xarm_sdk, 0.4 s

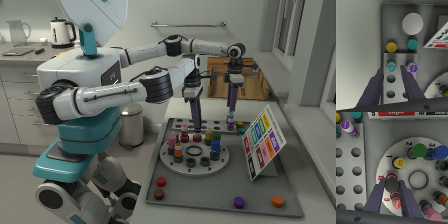R 466 83 106, 15 -2 -99, -17 -98 0, 32. L 613 250 110, -1 0 -100, 18 -98 0, 41. Base. Camera 490 -912 642, -13 89 -44, 99 14 -1
right.set_servo_cartesian([466.3, 82.9, 105.5, -179.8, -8.5, -10.0])
right.set_gripper_position(212)
left.set_servo_cartesian([613.4, 250.4, 110.3, 179.9, 0.4, 10.1])
left.set_gripper_position(270)
base.move(0.0, 0.0, 0.0)

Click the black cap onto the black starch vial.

right.set_servo_cartesian([466.2, 83.0, 98.6, -179.9, -8.5, -10.0])
right.set_gripper_position(147)
left.set_servo_cartesian([614.5, 250.5, 91.2, 179.9, 0.4, 10.1])
